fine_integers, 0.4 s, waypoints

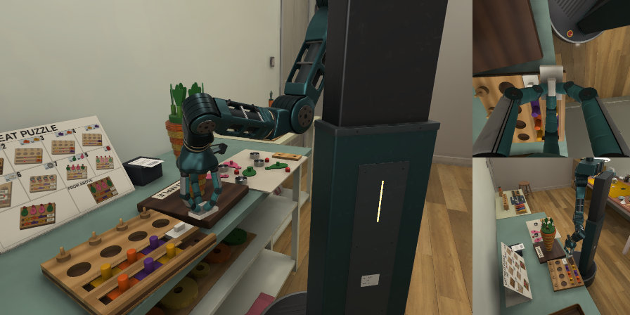R -67 397 862, 0 0 -100, -97 -24 0, 10, tips 0 -14 152, 13 8 152, -10 6 152. Base. Camera -718 388 1185, 95 -12 -30, -14 -99 -3
-6670,39674,86222,24705,-19367,56,1038,0,-1371,15187,1305,754,15222,-1012,584,15173,0,0,0

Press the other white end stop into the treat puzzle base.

-8584,41115,85110,25061,-18905,63,0,100,-272,14692,11,-543,14325,-389,271,14877,-1,0,4
